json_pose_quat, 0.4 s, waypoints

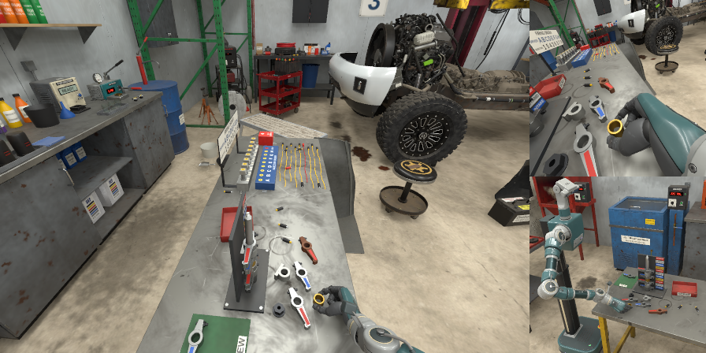R 524 -166 819, 40 66 -64, 86 -51 1, 16, tips 15 25 125, 15 68 126, 7 43 74, -10 40 66, -22 39 59. Base. Camera 141 -5 1508, 84 0 -55, 0 -100 0
{"arm": {"position": [0.524, -0.166, 0.819], "rotation": [0.205, -0.786, -0.451, -0.370], "gripper": 0.016, "thumb": [0.015, 0.025, 0.125], "index": [0.015, 0.068, 0.126], "middle": [0.007, 0.043, 0.074], "ring": [-0.010, 0.040, 0.066], "little": [-0.022, 0.039, 0.059]}, "base": [0.000, 0.000, 0.000]}

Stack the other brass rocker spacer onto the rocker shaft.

{"arm": {"position": [0.524, -0.166, 0.820], "rotation": [0.203, -0.788, -0.448, -0.370], "gripper": 0.000, "thumb": [0.016, 0.044, 0.119], "index": [0.017, 0.052, 0.120], "middle": [0.007, 0.043, 0.071], "ring": [-0.010, 0.040, 0.063], "little": [-0.020, 0.039, 0.056]}}
